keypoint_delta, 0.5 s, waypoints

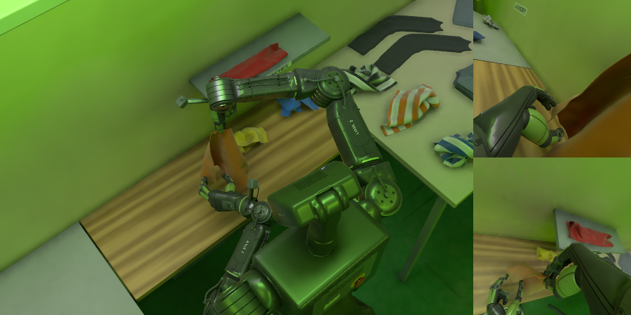R -112 1294 966, 3 98 -21, -9 22 97, 0, tips 15 32 124, 23 47 124, 6 45 125, -10 43 56, -22 41 51. L -142 1503 915, -26 34 90, 96 0 27, 46, tips 15 -17 124, 23 -77 125, 7 -77 125, -10 -40 66, -22 -39 60. Base. Camera 2433, -4 83 55, 100 5 0

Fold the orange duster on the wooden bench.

Rt501513497i498494498m500494497r500500500l500500500 L497499502486501496515501505t500492500i500509500m500509500r500500499l500500499 B500500500
